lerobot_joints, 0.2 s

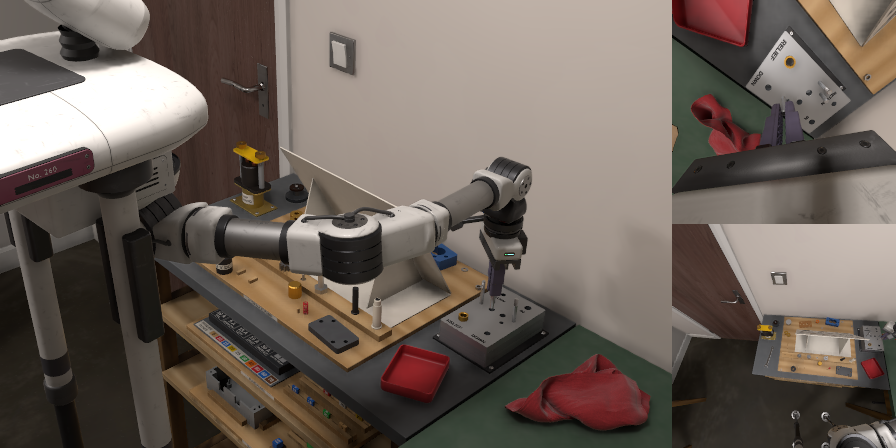R joints 74 96 -93 74 -83 89 -139, 735 -363 138, 0 1 -100, 65 76 1, 6. Torso joints 669. Base. Camera -409 -1055 1018, 63 60 -50, 69 -72 0
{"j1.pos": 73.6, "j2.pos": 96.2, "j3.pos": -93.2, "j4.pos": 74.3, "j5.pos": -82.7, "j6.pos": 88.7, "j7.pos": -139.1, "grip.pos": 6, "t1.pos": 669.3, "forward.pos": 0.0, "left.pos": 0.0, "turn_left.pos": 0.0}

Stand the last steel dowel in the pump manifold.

{"j1.pos": 70.7, "j2.pos": 94.1, "j3.pos": -94.7, "j4.pos": 69.0, "j5.pos": -84.3, "j6.pos": 86.8, "j7.pos": -141.6, "grip.pos": 0, "t1.pos": 669.4, "forward.pos": 0.1, "left.pos": -0.1, "turn_left.pos": 0.0}
